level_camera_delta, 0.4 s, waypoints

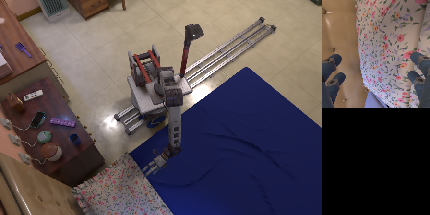R -56 1630 358, -68 50 -53, 40 87 30, 116, tips 18 -66 147, 18 66 147, -18 66 147, -18 -66 147. Base. Camera 1819, 2 88 47, 100 -2 0

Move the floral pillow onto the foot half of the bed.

R548632428471499536501t500500500i500500500m500500500r500500500 B500500500
